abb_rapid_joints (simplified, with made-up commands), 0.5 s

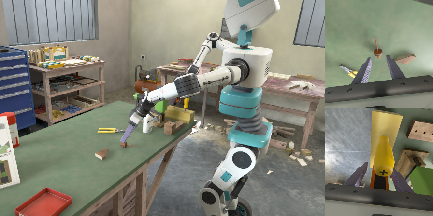R joints 108 18 -126 114 65 -60 109, 479 -79 865, 44 -2 -90, 6 100 0, 75. L joints 86 74 -113 104 -126 48 -117, 505 442 808, 45 13 -88, -26 96 1, 50. Torso joints 359. Base. Camera -213 1430 1429, 43 -83 -35, -88 -48 5
T_ROB_R: MoveAbsJ [108.1,17.9,-126.4,113.7,64.6,-60.2,108.6], v10, fine, tool0;
T_ROB_R: g_MoveTo 74.8;
T_ROB_L: MoveAbsJ [86.2,74.4,-113.2,104.4,-126.0,48.4,-117.1], v10, fine, tool0;
T_ROB_L: g_MoveTo 49.6;
Set_torso [359.2];
Set_base [0.0,0.0,0.0];

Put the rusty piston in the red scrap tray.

T_ROB_R: MoveAbsJ [110.4,18.9,-124.8,114.9,67.6,-61.3,106.9], v30, fine, tool0;
T_ROB_L: MoveAbsJ [83.5,73.2,-113.6,102.7,-128.7,45.4,-114.6], v30, fine, tool0;
Set_base [-0.1,0.0,0.0];
